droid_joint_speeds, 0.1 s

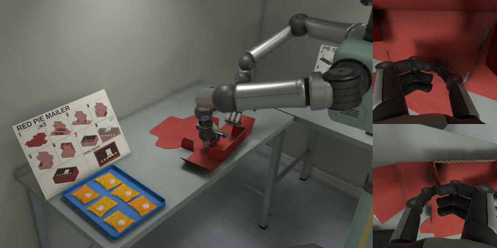R joints 89 23 -121 84 -51 8 59, 545 -99 58, -2 17 -99, -8 98 17, 0, tips 0 0 145, 23 11 108, 0 11 108, -23 11 108. L joints 76 20 -109 67 -47 10 50, 589 49 14, 1 -36 -93, 0 93 -36, 0, tips 0 -3 142, 23 -11 108, 0 -11 108, -23 -11 108. Torso joints 814. Base. Camera -124 1383 1051, 46 -72 -52, -84 -55 2

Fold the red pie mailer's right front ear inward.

[0.10, -0.17, -0.14, -0.03, 0.03, 0.19, -0.58, 1.00, 0.000, 0.000, 0.000, 0.000, 0.000, 0.000, 0.000, 0.000, 0.000, 0.000, 0.000, 0.000, 0.02, 0.01, 0.01, 0.03, -0.01, 0.00, 0.01, 0.77, 0.000, 0.000, 0.000, 0.000, 0.000, 0.000, 0.000, 0.000, 0.000, 0.000, 0.000, 0.000, -0.009, 0.000, 0.000, 0.00]
